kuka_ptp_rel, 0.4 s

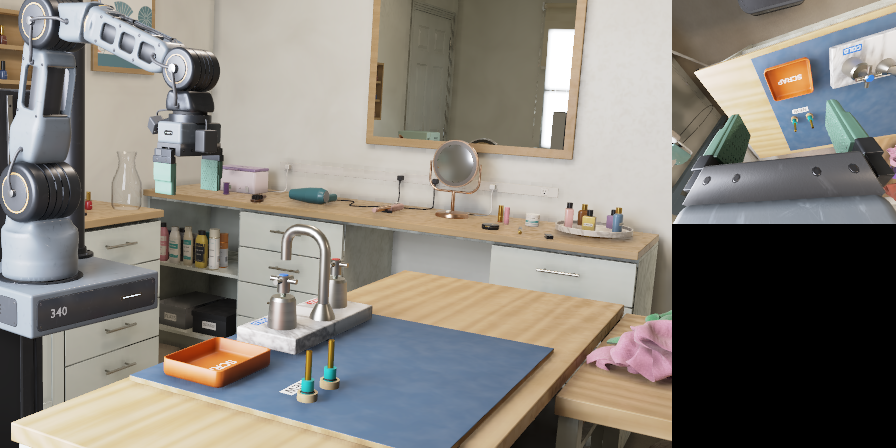R joints -3 1 108 0 71 3, 433 19 317, 0 0 -100, 0 100 0, 94. Torso joints 524. Base. Camera 1388 -950 470, -55 82 -15, 82 57 5

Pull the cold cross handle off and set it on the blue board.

PTP_REL {A1 -0.01, A2 0.68, A3 -0.54, A4 0.00, A5 0.02, A6 0.02}
SET_base({forward 12.2, left 0.0, turn_left 0.41})
